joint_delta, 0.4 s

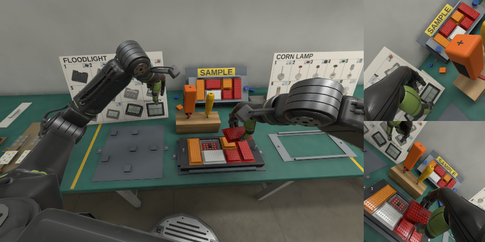R joints 80 45 -65 132 65 -89 59, 402 -101 159, -3 1 -100, 93 38 -2, 39, tips 15 19 125, 24 73 125, 7 73 125, -10 43 56, -22 41 51. L joints 61 38 -40 111 45 -103 42, 516 199 155, -2 5 -100, -100 4 2, 26, tips 15 -18 124, 16 -75 125, 6 -43 74, -10 -41 66, -22 -39 59. Torso joints 346. Base. Head 12 48. Camera 99 17 509, 65 14 -75, 21 -98 0

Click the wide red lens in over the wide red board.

R452372398453348477629485t501517497i499492498m500492498r500499500l501500500 L546356406291357535554497t500499501i499501500m500500500r500500500l501500500 B500500500
